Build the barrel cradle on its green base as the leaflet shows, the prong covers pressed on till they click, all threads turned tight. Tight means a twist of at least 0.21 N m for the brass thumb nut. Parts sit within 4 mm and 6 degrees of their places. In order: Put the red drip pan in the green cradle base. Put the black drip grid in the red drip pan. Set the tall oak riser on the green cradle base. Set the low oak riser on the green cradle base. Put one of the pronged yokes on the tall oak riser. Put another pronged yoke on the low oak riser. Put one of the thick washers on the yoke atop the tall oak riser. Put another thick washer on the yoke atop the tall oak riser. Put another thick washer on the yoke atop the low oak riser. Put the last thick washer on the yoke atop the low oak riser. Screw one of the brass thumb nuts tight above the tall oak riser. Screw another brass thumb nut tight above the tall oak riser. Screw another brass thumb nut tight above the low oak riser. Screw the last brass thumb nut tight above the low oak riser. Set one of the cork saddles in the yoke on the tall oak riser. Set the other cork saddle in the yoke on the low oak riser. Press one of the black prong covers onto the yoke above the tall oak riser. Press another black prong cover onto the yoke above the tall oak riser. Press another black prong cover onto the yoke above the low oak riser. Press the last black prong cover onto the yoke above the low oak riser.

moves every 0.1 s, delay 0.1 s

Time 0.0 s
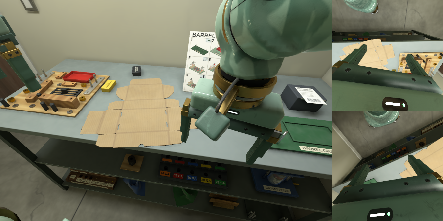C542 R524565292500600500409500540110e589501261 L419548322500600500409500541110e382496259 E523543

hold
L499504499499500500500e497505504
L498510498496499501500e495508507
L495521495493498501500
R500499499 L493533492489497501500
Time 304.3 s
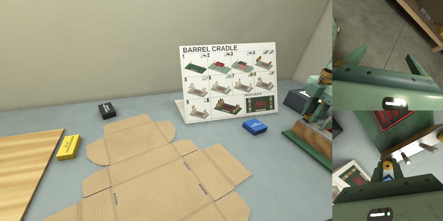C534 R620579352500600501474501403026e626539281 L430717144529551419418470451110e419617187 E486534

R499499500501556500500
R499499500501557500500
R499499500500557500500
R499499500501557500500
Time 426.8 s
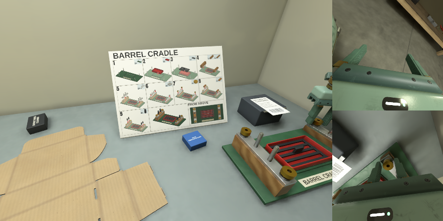C534 R632586354500600501600500500037e625538282 L431717144530551419418470451110e420617187 E486534

R500499500500446500500
R500499500500447500500
R500499500500447500500
R500500499500447500500
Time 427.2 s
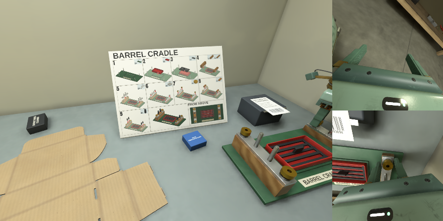C534 R632586355500600501571499570037e625538282 L430717144529551419418470451110e420617187 E486534

R500500499500446500500
R501499500500446500500
R500499500500447500500
R500500500500451500500e501495500
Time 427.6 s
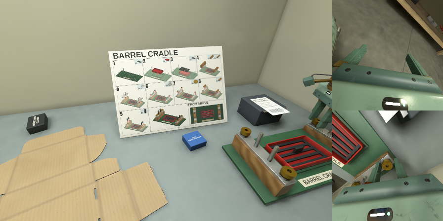C534 R632586355499600501501499600037e625537282 L430717144529551419418470451110e420617187 E486534

R500500499500468500500
hold
R500499499500498500500
hold
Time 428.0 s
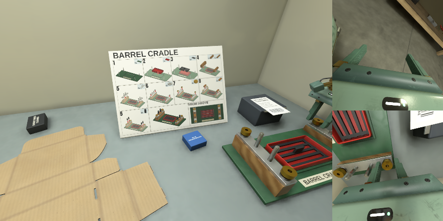C534 R632586354499600501472499596037e625536282 L430717144529551419418470451110e420617187 E486534

hold
R500500500500523500485
R500500500500545500500
R500499501500555500500
R500499501500555500500
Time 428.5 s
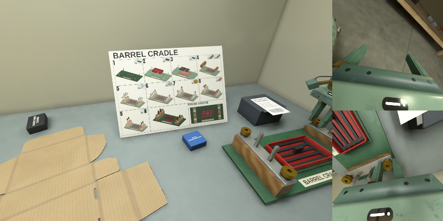C534 R632586354500600501513499599027e625537282 L430717144529551419418470451110e420617187 E486534

R500499500500556500493
R500499500501555500504
R500499500501555500500
R500499500500555500500
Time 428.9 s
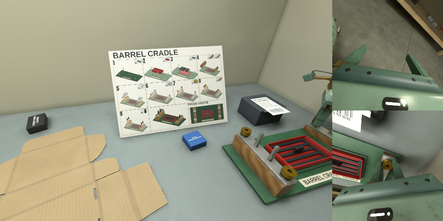C534 R632586354500600501581500559026e625538282 L430717144529551419418470451110e420617187 E486534

R500499500500556500500
R499499500500556500500
R499499500501555500500
R499499500501555501500e501500500
